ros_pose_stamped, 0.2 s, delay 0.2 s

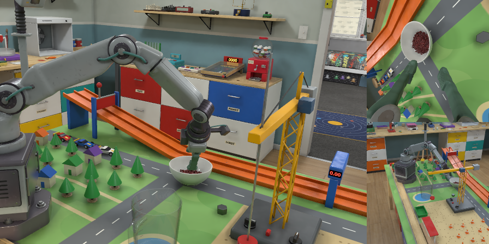R 520 -3 154, 8 55 -83, -15 -82 -56, 46. Camera 230 -928 578, 25 92 -31, 97 -25 5
pose: {position: {x: 0.5202, y: -0.0027, z: 0.1542}, orientation: {x: -0.953, y: 0.083, z: -0.016, w: 0.290}}
gripper: {position: 0.0459}

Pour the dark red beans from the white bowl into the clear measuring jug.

pose: {position: {x: 0.5367, y: 0.0200, z: 0.1108}, orientation: {x: -0.950, y: 0.086, z: -0.021, w: 0.301}}
